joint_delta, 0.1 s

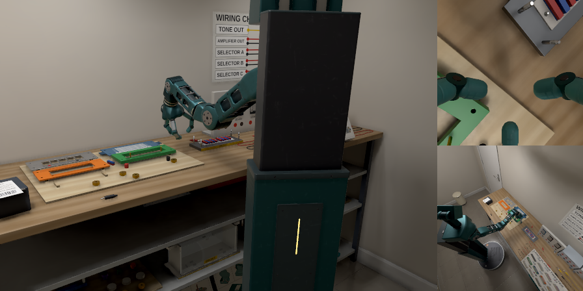R joints -36 46 70 -8 -83 160, 574 284 83, 11 -32 -94, -67 -72 17, 52, tips 0 -34 139, 30 17 139, -30 17 139. Torso joints 665. Base. Camera -945 291 503, 95 -11 -29, -11 -99 2

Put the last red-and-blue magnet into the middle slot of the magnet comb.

R500501498501500498501i500500500m501499500 B501500501
